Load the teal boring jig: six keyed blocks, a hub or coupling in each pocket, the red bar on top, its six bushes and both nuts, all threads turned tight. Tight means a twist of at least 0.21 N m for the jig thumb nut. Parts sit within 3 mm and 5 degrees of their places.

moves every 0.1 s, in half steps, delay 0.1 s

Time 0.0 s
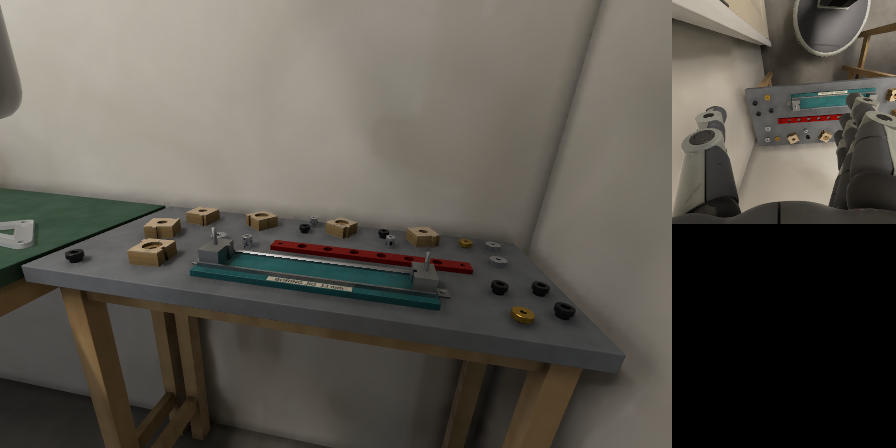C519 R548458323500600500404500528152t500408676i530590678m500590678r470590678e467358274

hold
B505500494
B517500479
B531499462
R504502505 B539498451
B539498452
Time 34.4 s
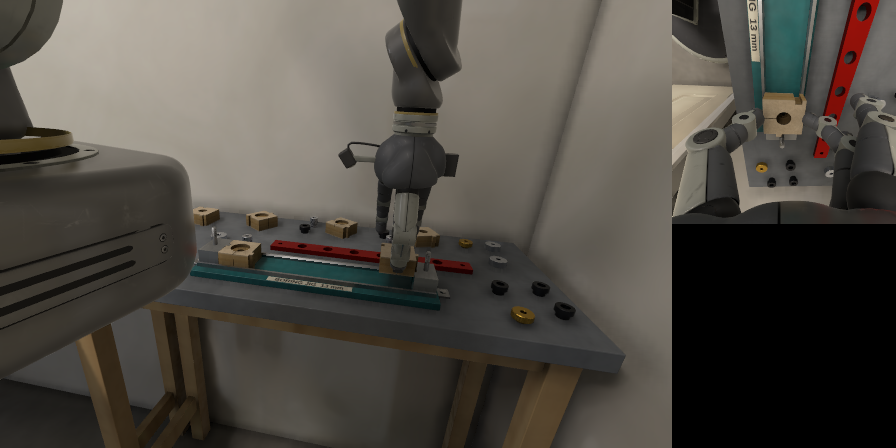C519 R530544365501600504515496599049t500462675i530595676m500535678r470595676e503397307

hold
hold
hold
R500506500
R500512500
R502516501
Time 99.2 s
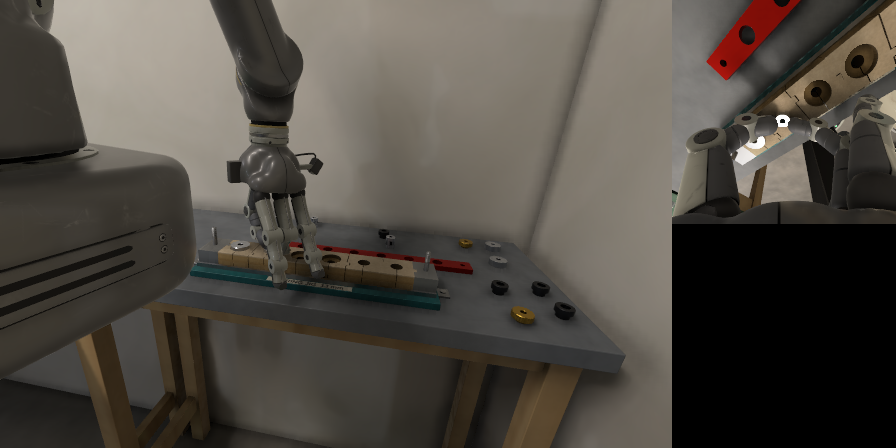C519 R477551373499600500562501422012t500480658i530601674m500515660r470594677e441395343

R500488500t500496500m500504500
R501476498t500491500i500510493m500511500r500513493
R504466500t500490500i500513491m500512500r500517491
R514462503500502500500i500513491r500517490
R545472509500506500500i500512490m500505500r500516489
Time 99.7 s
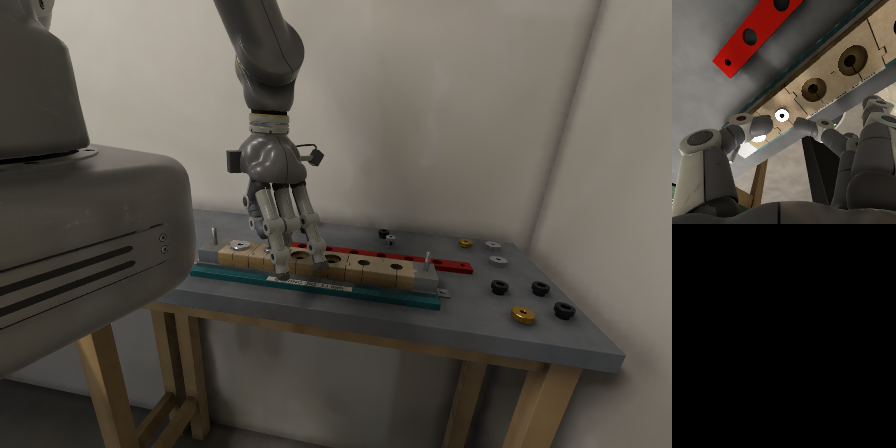C519 R477545373499600501562501422032t500471658i530613667m500526660r470608670e440391336

R577486513500512500500i500509493r500513490
R602498518498524499500r500510492
R615502520498534499500
R618506522498538499500i500505496
R621506521498538499500r500501499
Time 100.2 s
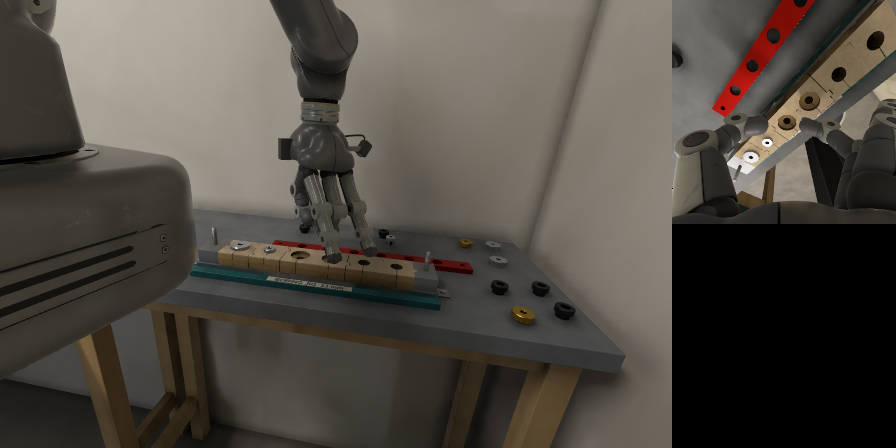C519 R502542377499600500544500410038t500468658i530621660m500529660r470624658e449398349

R621506521498538499500
R619506520499538497500
R619508520501538498500
R619508520501538498500
R621506521499538497500
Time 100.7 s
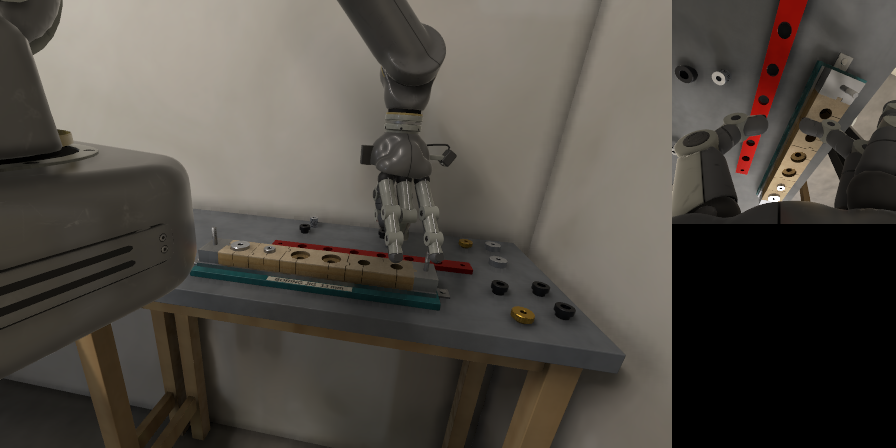C519 R532544383499600498512499401038t500468658i530625657m500529660r470624657e461411362

R620506523499536497500
R618506522500536500500
R619508520500538500500
R617508519501536498500
R610510520501532498500
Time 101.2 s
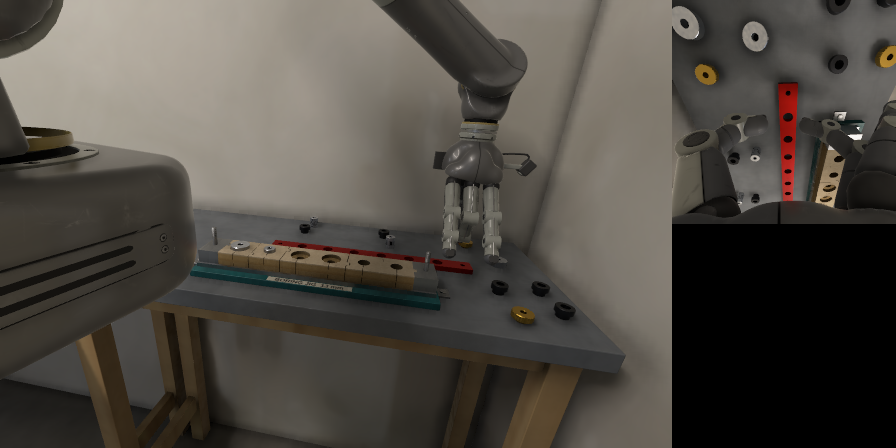C519 R569546389498600497472496404038t500468658i530625657m500529660r470624657e487435371

R592516516501522498500
R568522513501510498500
R536528509
R511534504502500496500
R501526503
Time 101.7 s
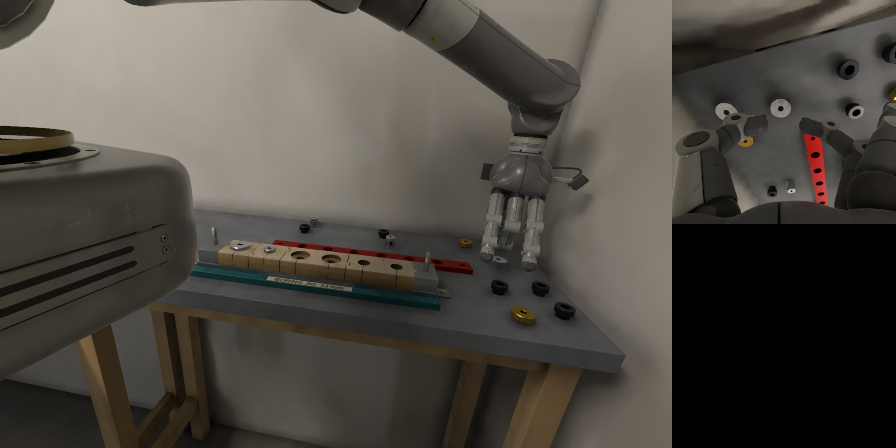C519 R588552393497600496458495409038t500468658i530625657m500529660r470624657e501449370

R499514502501500498500
R500506500
hold
hold
hold
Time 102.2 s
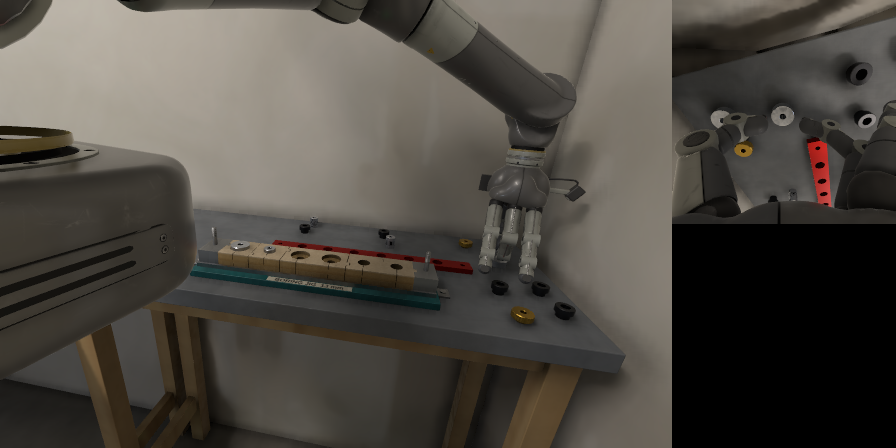C519 R588556393498600497458496409038t500468658i530625657m500529660r470624657e501450370

hold
R500508500
R500516500
R501516498
R499512497
R498508499
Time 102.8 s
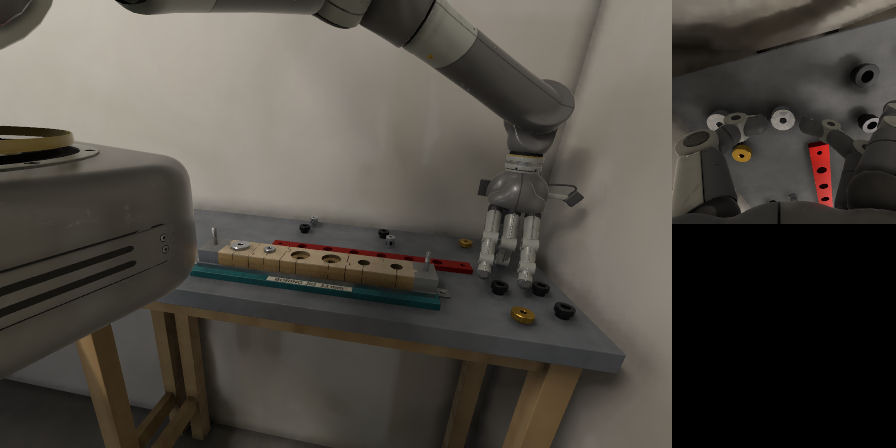C519 R588559393498600497458496409038t500468658i530625657m500529660r470624657e501452371

hold
hold
R500498500
hold
hold
Rt500509500m500491500
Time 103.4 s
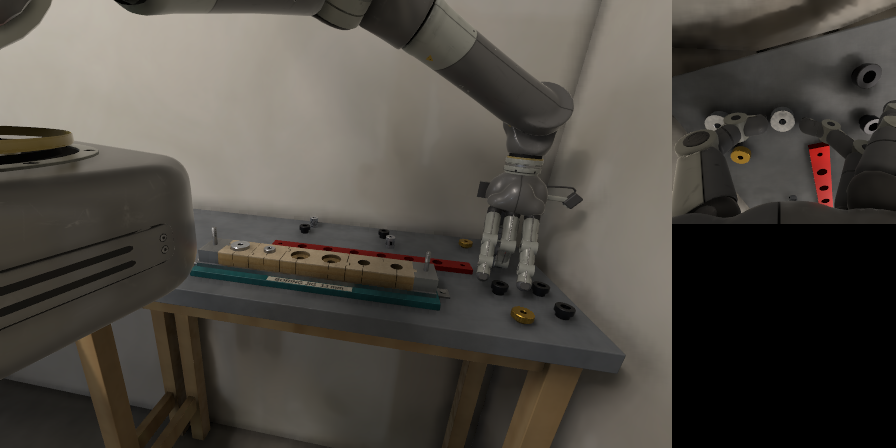C519 R588559393498600497458496409038t500468658i530625657m500529660r470624657e501452371

Rt500501499m500498499
Rt500503499i500497503m500496498r500497503
Rt500505500i500499500m500495500r500500499
Rt500509501m500496501
Rt500503500i500501499m500496501
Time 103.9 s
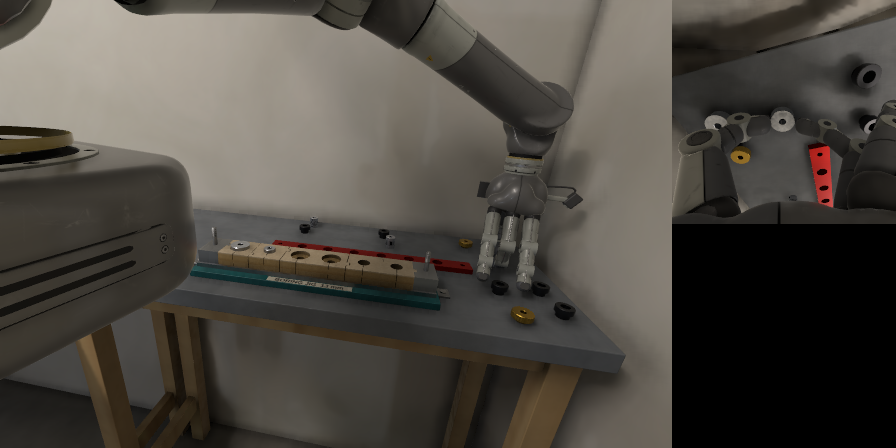C519 R588559393498600497458496409025t500474658i530622659m500523660r470622659e501452371

Rt500498499m500499499r500503497
Rt500499498i500503497m500495497r500503497
Rt500502498i500498502m500493497r500499501
Rt500504498i500494505m500493497r500495504
R500490500t500505498i500492506m500492497r500494505
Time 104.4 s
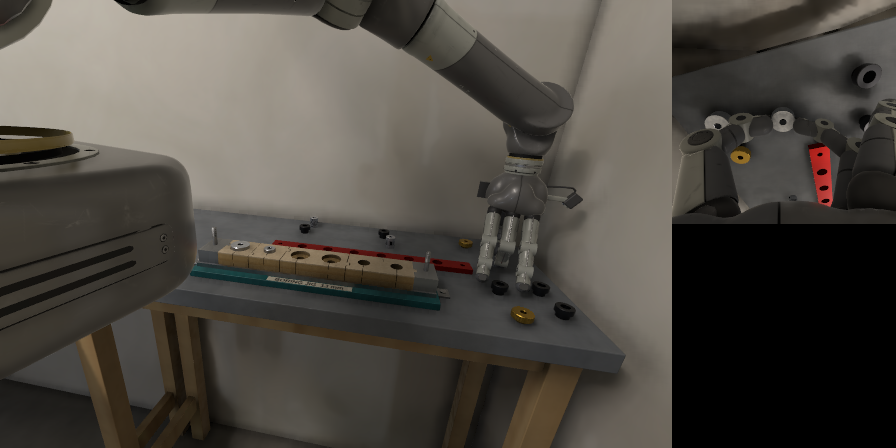C519 R588559393498600497458496409024t500474658i530619662m500521660r470618663e501452371

R500476500i500492506r500493505
R500456500i500494504r500495503
R500438500i500494504r500497502
R492438498i500494504r500495503
R479452493i500494503r500494504
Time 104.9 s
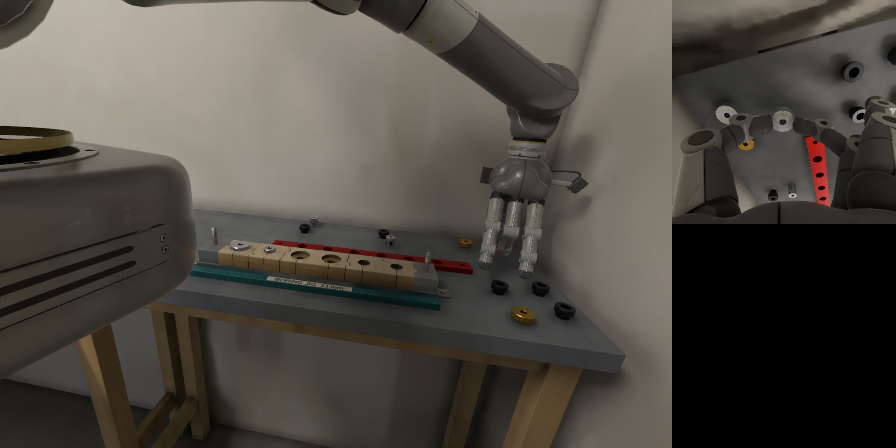C519 R588548393499600497458497409024t500474658i530608670m500521660r470609669e499444370

R457466488499496502500
R426474482496490503500i500497502
R403478474495486502500i500494503
R391482470495484502500i500495502r500501499e410438505
R388484468494482503500i500498501
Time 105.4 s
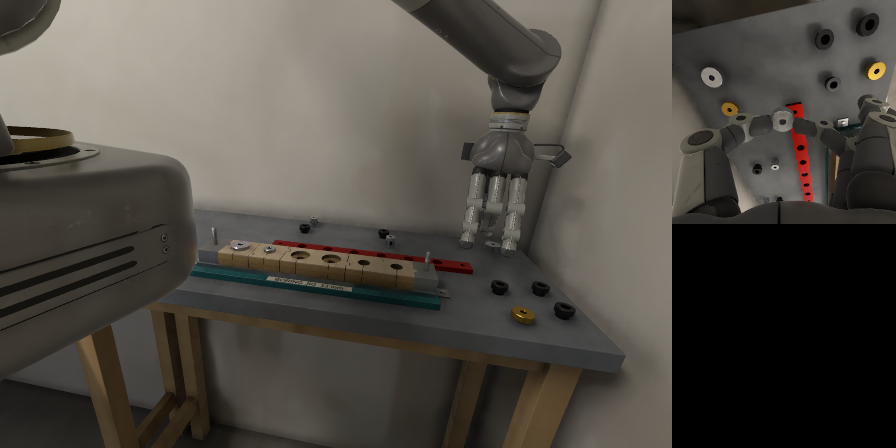C519 R569540388498600495466495406024t500474658i530600674m500521660r470603673e480428370

R387486469494482503500i500497501r500500499
R387486469492482502500r500497501
R385486468492482502500r500495502
R385486468494484503500i500498501r500494503
R387486469494484503500r500494503
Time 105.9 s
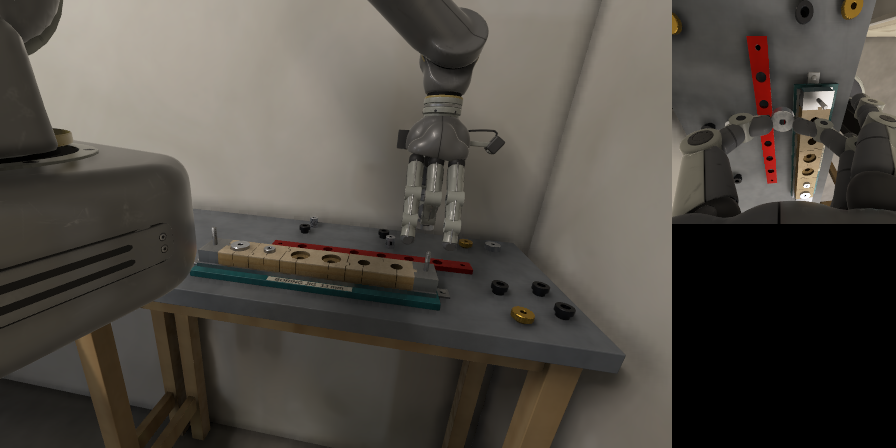C519 R537536378498599490482490402024t500474658i530596676m500521660r470600674e456412364

R388488470493482501500
R390490471493482501500
R401494473495486502500
R421502477495492502500
R449518485496496503500
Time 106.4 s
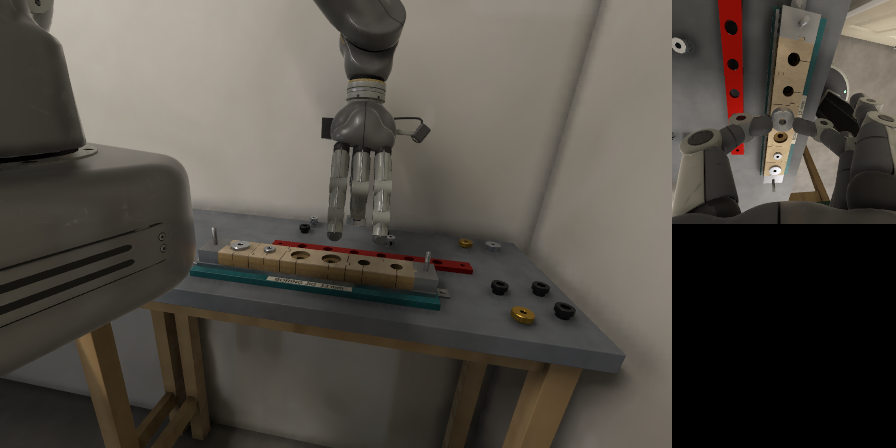C519 R509534370500599486497486401024t500474658i530595677m500521660r470595676e437402352

R475540495
R494550499
R500548500
R498536499
R500520500
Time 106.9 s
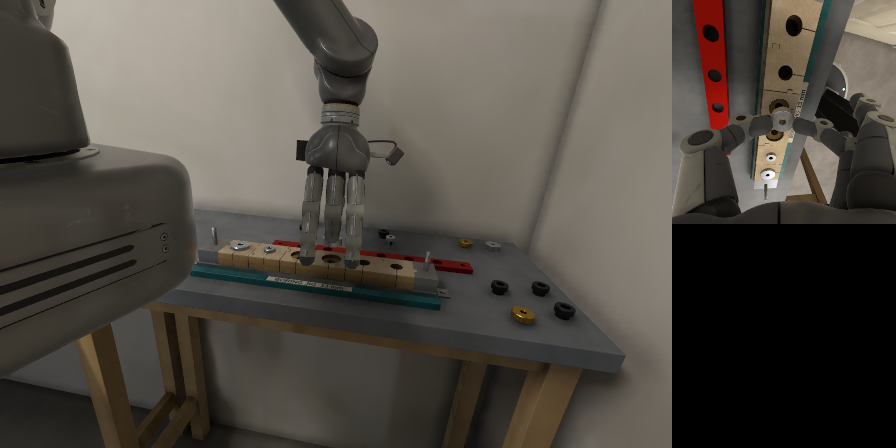C519 R503545369499599484498484401024t500474658i530594677m500521660r470595676e438407358

R500510500
R500504500
R500502500
hold
hold
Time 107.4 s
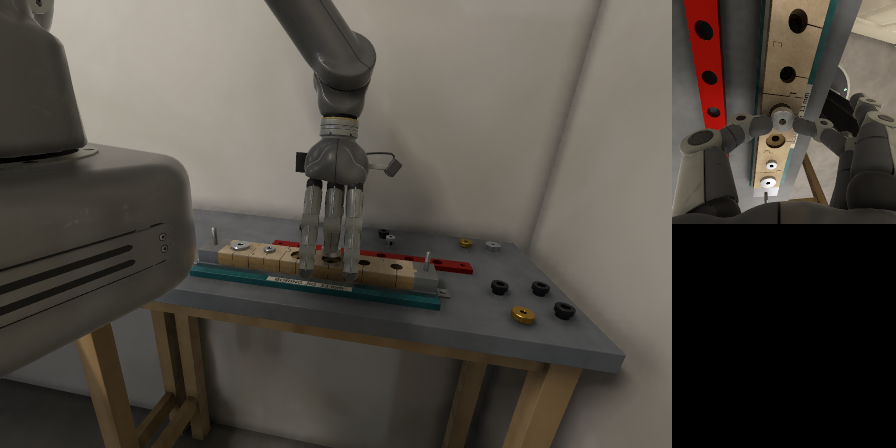C519 R503547369499599485498485401024t500474658i530594677m500521660r470595676e438408359

R500500500
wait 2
R501504498503500499500
R503508499
R503508499503500499500
R501508503
hold
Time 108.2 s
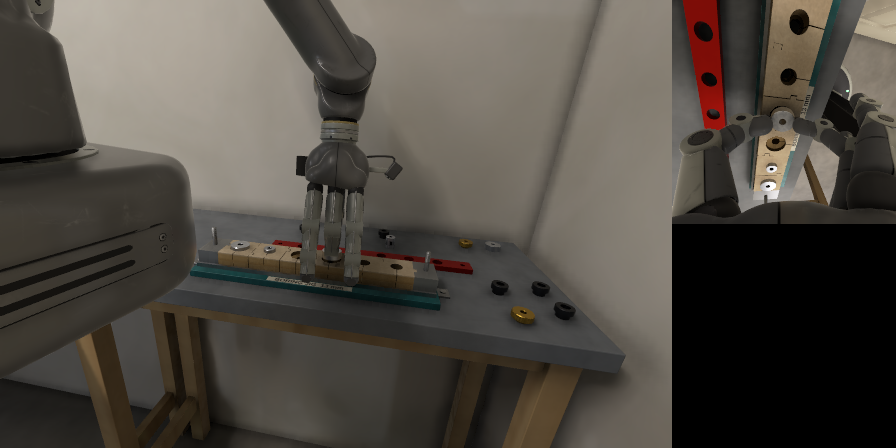C519 R504549369500599486498486401024t500474658i530594677m500521660r470595676e439408359

R501502503502500501500
R499500502506500501500
R498500499509500500500
R501500498510500499500
R504502497510500499500
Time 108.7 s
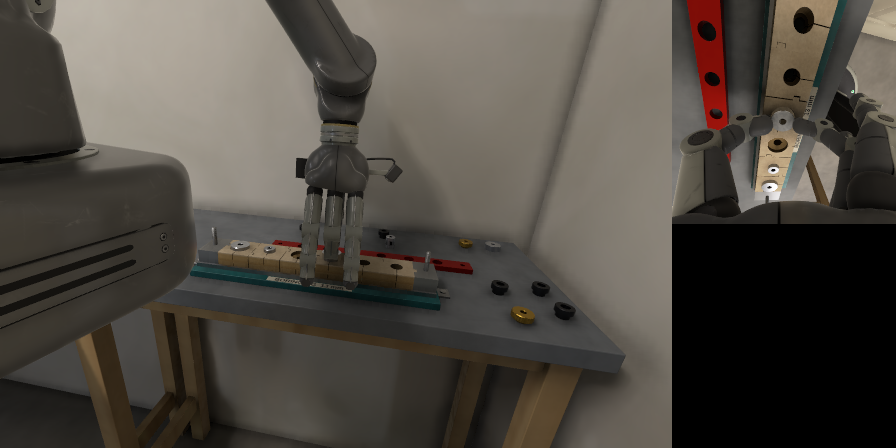C519 R503549369499600491498491400024t500474658i530594677m500521660r470595676e442405357

R504502497510500499500
R500504496509500500500
R498504499506500501500
R498506499
R498504499
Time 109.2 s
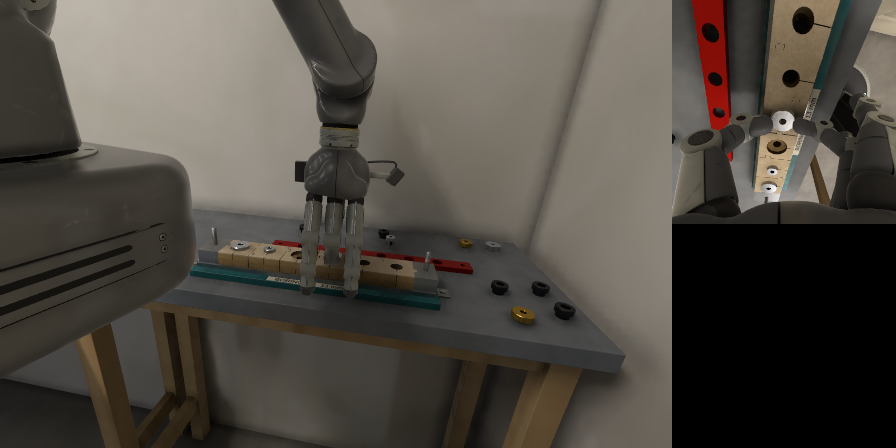C519 R504550369499600499498499400024t500474658i530594677m500521660r470595676e446403355

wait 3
Rt500503499m500496498
R500502500t500500501m500499500
Rt500498500m500502500
R500498500t500497500m500503500
R500490500t500495500m500505500
R500478500t500495500i500513493m500507500r500512494
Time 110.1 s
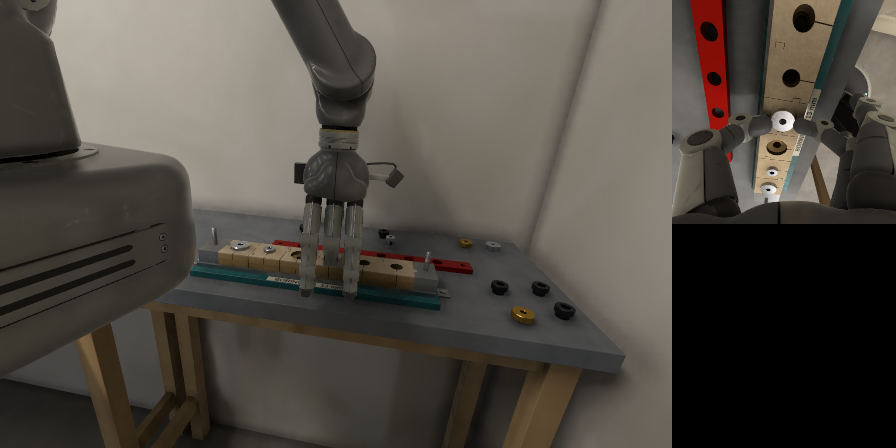C519 R503550369499600499498499400028t500472658i530594677m500523660r470595676e446402354

R500466500i500519490r500517491
R502458501500498500500i500519489r500516490
R514464517500490500500i500514490r500513491
R529478534498476499500i500511491r500512491
R545492555498454499500i500509493r500510492
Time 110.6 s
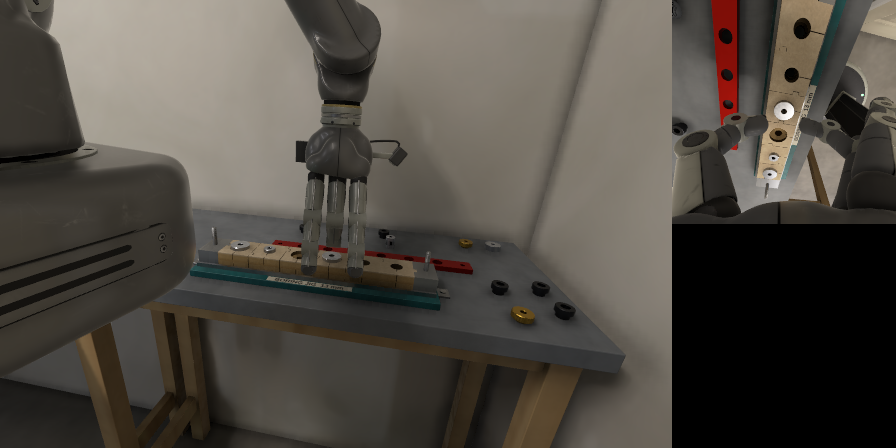C519 R505541371500600499504499400038t500468658i530617664m500529660r470616664e444399350

R555498569497432501500i500505496
R564502574498420499500i500503497r500503497
R565506577500418500500t500501500i500502498
R564506579500418500500r500503497
R565506577501420498500r500504496
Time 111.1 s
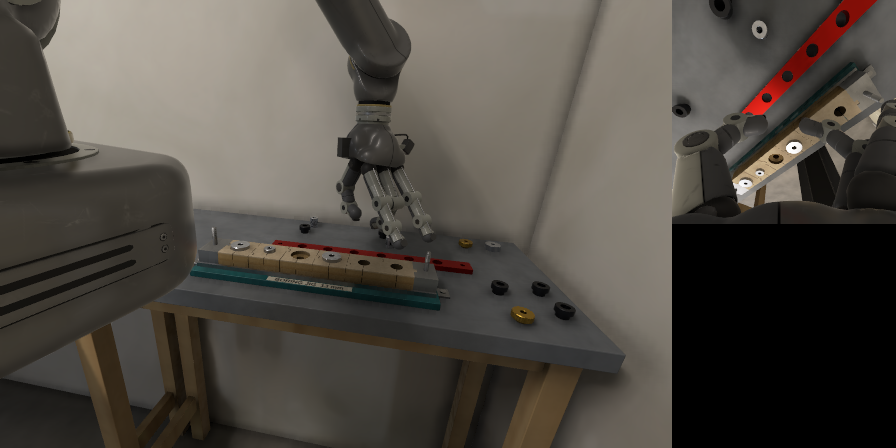C519 R522541391501600497567497426038t500468658i530624657m500529660r470621660e459407358

R557510570503426499500
R549514561503438499500
R536522543501460498500
R524528527501482498500
R509532512503494499500
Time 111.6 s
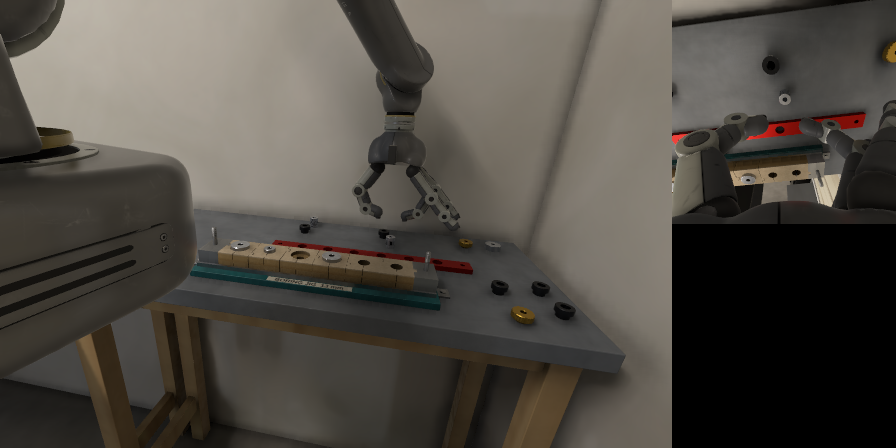C519 R535546407503600498596496474038t500468658i530625657m500529660r470622660e471415364

R501534503
R500526500
R500514500
hold
R498502499
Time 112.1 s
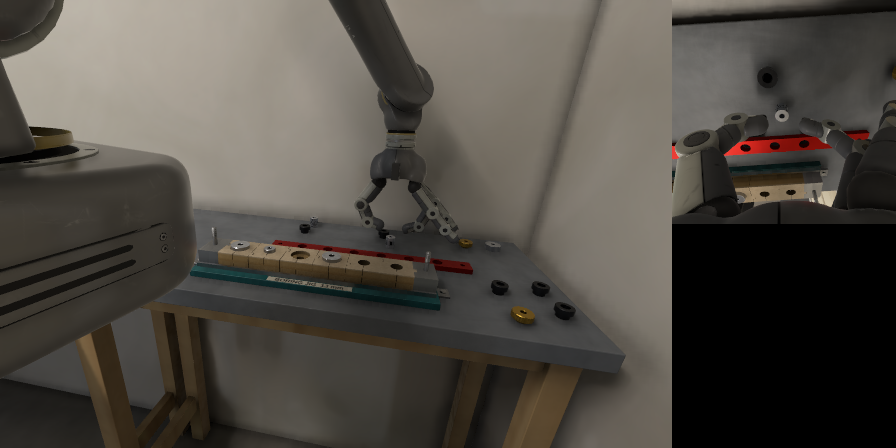C519 R536552408503600499597496475038t500468658i530625657m500529660r470622660e473418366

R500502500
hold
hold
hold
R500506500t500505500m500495500r500503497
R500514500
